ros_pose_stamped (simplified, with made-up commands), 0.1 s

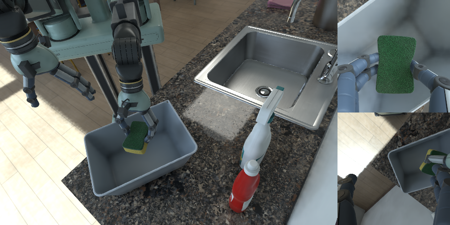R 645 16 295, 0 0 -100, 0 100 0, 126, tips 0 -75 146, 12 74 147, -12 74 147. L 680 175 136, 32 -12 -94, -35 -94 0, 46, tips 0 33 146, 12 -30 147, -12 -30 147. Camera 1052 296 639, -66 -4 -75, 10 99 -13
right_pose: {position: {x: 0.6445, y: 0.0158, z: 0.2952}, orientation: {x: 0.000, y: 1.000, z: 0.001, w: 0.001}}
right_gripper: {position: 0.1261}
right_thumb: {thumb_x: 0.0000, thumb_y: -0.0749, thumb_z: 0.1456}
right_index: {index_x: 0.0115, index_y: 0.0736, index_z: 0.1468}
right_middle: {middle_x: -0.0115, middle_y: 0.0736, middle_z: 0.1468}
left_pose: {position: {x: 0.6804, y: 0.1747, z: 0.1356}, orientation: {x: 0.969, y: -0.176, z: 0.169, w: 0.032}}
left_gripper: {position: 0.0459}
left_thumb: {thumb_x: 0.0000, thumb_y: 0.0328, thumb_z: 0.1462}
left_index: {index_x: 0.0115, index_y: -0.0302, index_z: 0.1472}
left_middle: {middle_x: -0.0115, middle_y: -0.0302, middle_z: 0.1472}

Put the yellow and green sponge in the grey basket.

right_pose: {position: {x: 0.6446, y: 0.0159, z: 0.2952}, orientation: {x: 0.000, y: 1.000, z: 0.001, w: 0.001}}
left_pose: {position: {x: 0.6875, y: 0.1725, z: 0.0747}, orientation: {x: 0.969, y: -0.176, z: 0.170, w: 0.032}}
left_gripper: {position: 0.0312}
left_thumb: {thumb_x: 0.0000, thumb_y: 0.0284, thumb_z: 0.1452}
left_index: {index_x: 0.0115, index_y: -0.0265, index_z: 0.1466}
left_middle: {middle_x: -0.0115, middle_y: -0.0263, middle_z: 0.1466}
